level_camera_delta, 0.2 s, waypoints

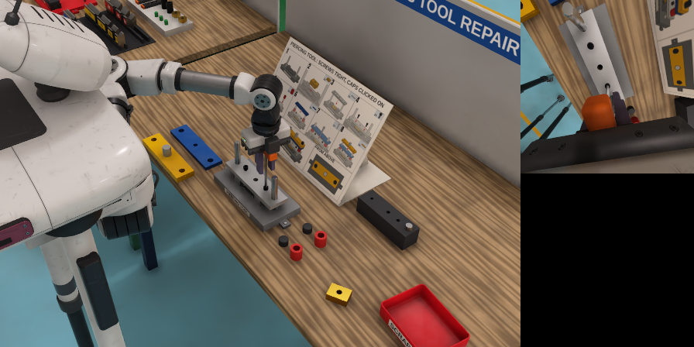R 7 999 1162, -1 100 2, 90 0 44, 21. Base. Camera 1140, 0 66 75, 100 1 0

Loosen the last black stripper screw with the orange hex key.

R500502499499440499479 B500500500
